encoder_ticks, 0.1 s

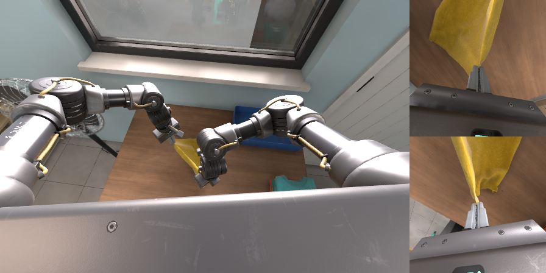R joints 58 4 -107 108 -76 -39 156, 292 -19 142, 3 10 -99, 59 -81 -6, 2. L joints 70 18 -107 81 -62 -10 12, 486 134 143, -5 -8 -100, -64 77 -2, 2. Torso joints 938. Base. Camera 116 -3 855, 48 -3 -88, -6 -100 0
2712,2094,828,3275,1185,1603,3827,2,2846,2248,835,2970,1341,1929,2180,2,938,0,0,2048

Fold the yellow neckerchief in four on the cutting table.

2798,2122,792,3349,1231,1659,3762,0,2861,2295,871,3052,1304,1929,2295,0,938,0,0,2048
